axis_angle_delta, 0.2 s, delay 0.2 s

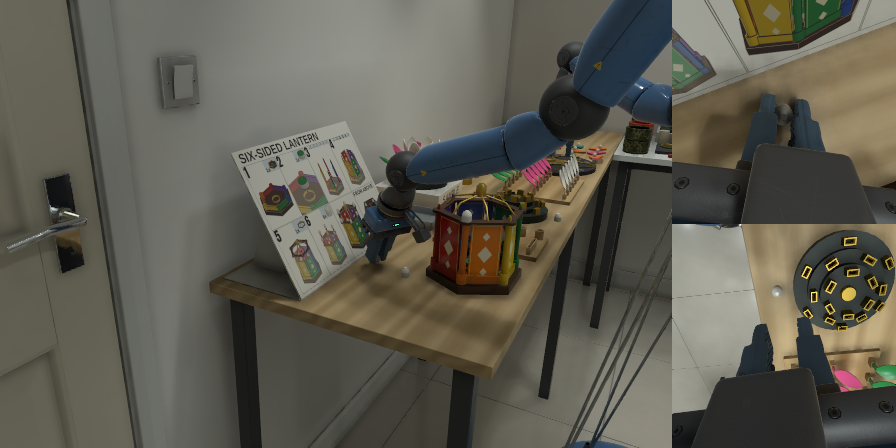R 339 -371 191, 0 1 -100, 100 8 0, 24. L 609 107 25, 35 -21 -91, -50 -86 0, 17. Base. Camera 126 1092 489, 48 -81 -34, -86 -51 0

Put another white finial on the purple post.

right position: 0.0 0.0 0.0
left position: -1.4 -1.1 6.4; gripper: 0.0
base: 0.0 0.0 0.0
